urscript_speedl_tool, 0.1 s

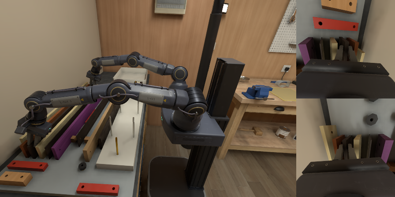R -464 496 1132, -34 93 10, 94 35 -4, 16. L -494 497 465, -35 94 -7, -94 -34 5, 17. Base. Camera 590, 2 47 88, 100 -4 0

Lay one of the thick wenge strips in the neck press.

speedl(in_tool([0.048, -0.001, -0.008, 0.00, 0.00, 0.00]), a=5) # right
rq_move(232) # right
speedl(in_tool([-0.045, 0.003, -0.023, 0.00, 0.00, 0.00]), a=5) # left
rq_move(232) # left
set_base([0.000, 0.000, 0.00])
